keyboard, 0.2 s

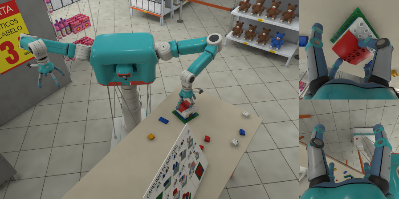R -585 811 1006, 0 100 0, 69 0 72, 126, tips 0 -73 123, 72 0 123, 0 72 123, -72 0 123. L 206 1060 1041, 4 100 -3, 58 -5 -81, 54, tips 0 35 116, 76 0 122, 0 -32 114, -76 0 122. Base. Camera 1137, -2 70 71, 100 3 0

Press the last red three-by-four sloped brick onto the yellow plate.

L> f3 w1 x15
